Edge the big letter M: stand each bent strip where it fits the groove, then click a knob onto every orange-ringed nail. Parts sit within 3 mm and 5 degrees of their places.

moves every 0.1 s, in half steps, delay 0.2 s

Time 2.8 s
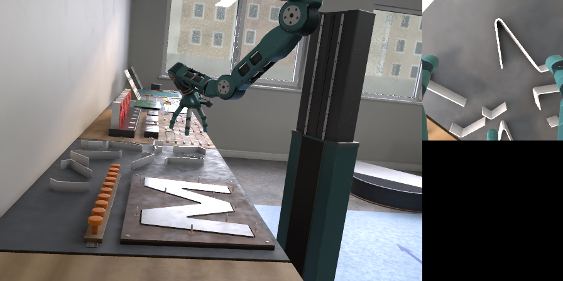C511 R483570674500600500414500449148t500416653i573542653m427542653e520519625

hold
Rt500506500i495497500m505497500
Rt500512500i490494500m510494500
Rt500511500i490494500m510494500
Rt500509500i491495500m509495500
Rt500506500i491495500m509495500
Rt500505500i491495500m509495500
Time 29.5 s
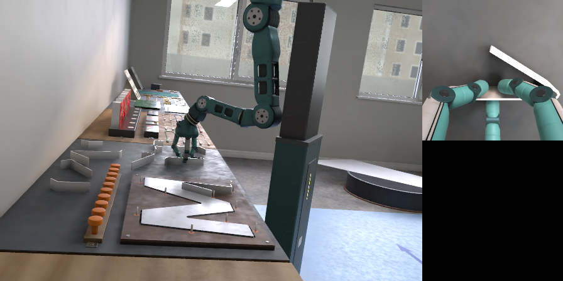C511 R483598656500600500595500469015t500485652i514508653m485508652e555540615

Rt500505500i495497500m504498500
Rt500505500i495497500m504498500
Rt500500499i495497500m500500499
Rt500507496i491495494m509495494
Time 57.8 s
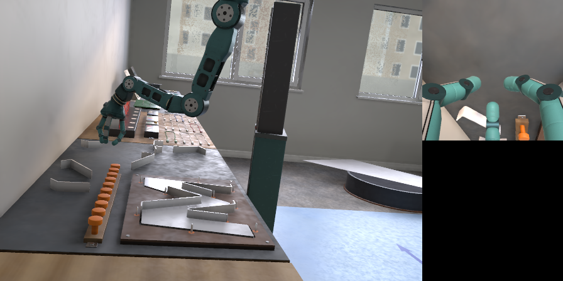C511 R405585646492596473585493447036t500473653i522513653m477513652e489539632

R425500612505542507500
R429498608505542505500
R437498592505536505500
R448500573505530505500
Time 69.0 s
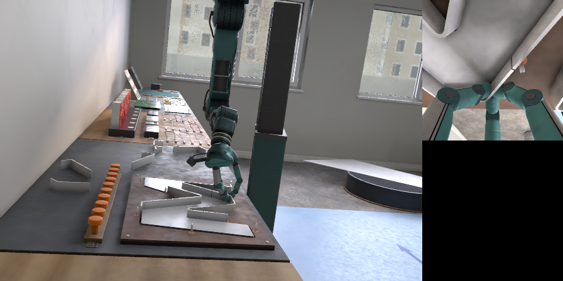C511 R523595543527595487551497586000t500490652i506503651m493504650e510542632

Rt500499499i502501500m498501500
Rt500496499i506504500m495503500
R500500500t500495499i508505500m492504501
Rt500496500i509505501m491505502
Rt500498501i504503501m496502502
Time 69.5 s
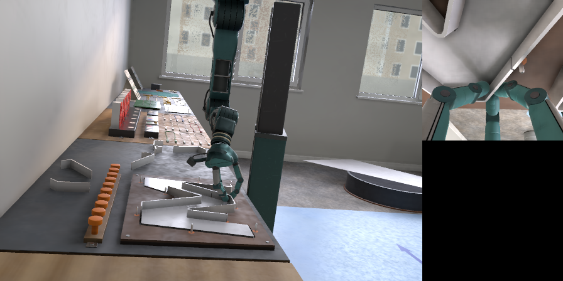C511 R523596543527595487551497586009t500485652i510506651m490506650e510542632

hold
hold
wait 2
R500488500t500494500i505503500m495503500
R498472500500502500500t500492500i507504500m493504500
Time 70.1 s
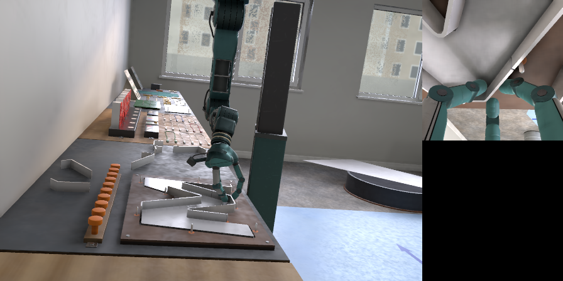C511 R523595543527595487551497586019t500482653i516509652m484509652e510542632

R485456506500510502500
R465448514500520502500
R441460527502536504500
R418480540505548505500
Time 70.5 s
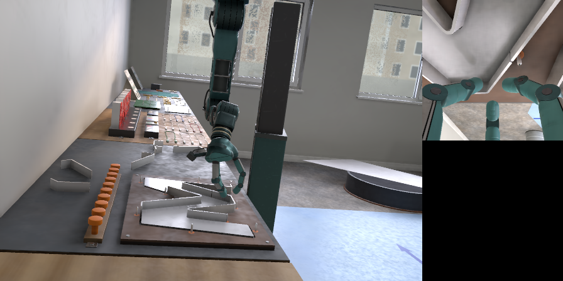C511 R522590544526595486554497584032t500475653i521512652m479512652e510542632

R404492552507558505500
R397498563507564505500
R396500569507566507500
R398502575509566505500
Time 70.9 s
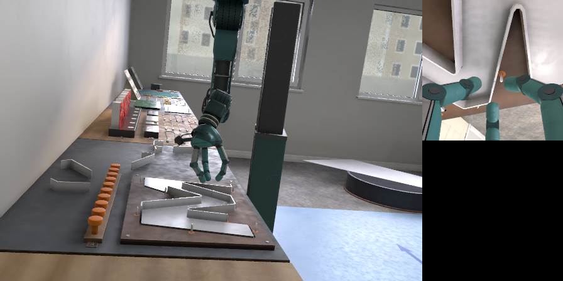C511 R506584552518596481579497562035t500474653i523513652m477513652e511541638

R405502580509566505500
R408500586511564505500
R412500589510564503500
R417500593510566501500
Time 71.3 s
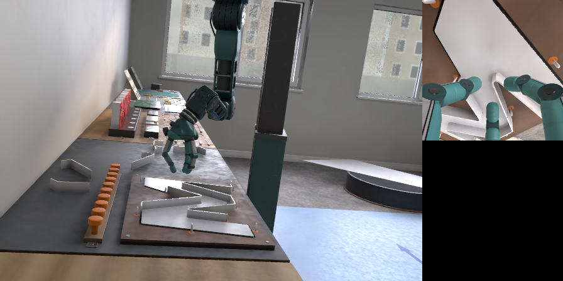C511 R484584567506598480598498517035t500474653i523513652m477513652e517540644

R423502598510566501500
R428502602510564499500
R434500605510564499500
R438500604510566497500
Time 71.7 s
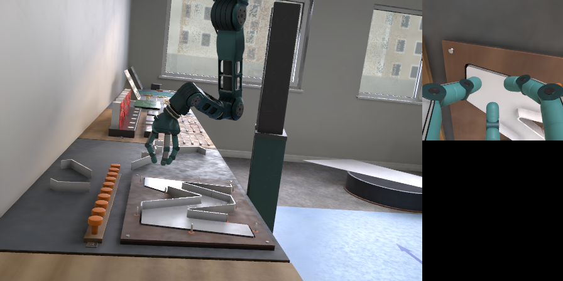C511 R466584587497599486595498470035t500474653i523513652m477513652e523539642

R443500608510568497500
R449502611509568495500
R457502612507566493500
R465502607507564493500
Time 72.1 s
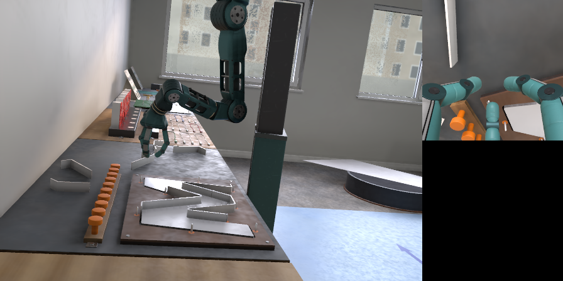C511 R453584610495600493570499428035t500474653i523513652m477513652e524541633

R475514588507554493500
R482528567505542495500
R489534540504526498500
R494530519
